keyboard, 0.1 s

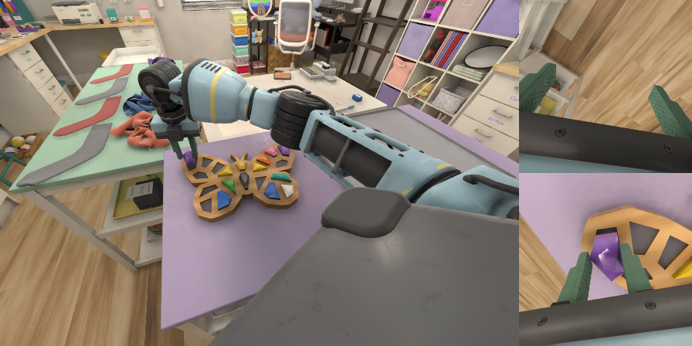R -214 373 441, 0 100 0, 99 0 13, 34. L -433 145 -108, 0 100 0, -73 0 -68, 110. Base. Head -43 46. Camera 431, 0 72 70, 100 0 0

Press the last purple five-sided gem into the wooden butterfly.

R> x8
